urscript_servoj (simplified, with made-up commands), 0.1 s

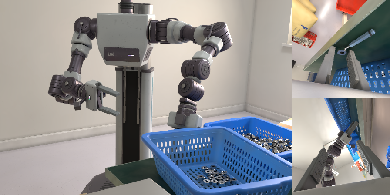R joints 29 3 -17 92 -59 -14 131, 569 129 137, 35 93 -14, -21 -7 -97, 70. L joints 94 49 -123 78 -35 -2 -78, 650 377 5, 45 -9 -89, 32 94 7, 29. Torso joints 631. Camera 1730 529 459, -94 -23 -23, -25 97 2
right: servoj([0.5097, 0.0596, -0.3040, 1.5974, -1.0256, -0.2509, 2.2809])
right: rq_move(83)
left: servoj([1.6355, 0.8634, -2.1444, 1.3699, -0.6142, -0.0296, -1.3616])
left: rq_move(185)
set_torso([0.631])

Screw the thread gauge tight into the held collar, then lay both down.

right: servoj([0.5089, 0.0597, -0.3038, 1.6001, -1.0259, -0.2518, 2.2821])
left: servoj([1.6804, 0.8923, -2.1390, 1.4206, -0.6552, -0.0366, -1.3536])
left: rq_move(163)
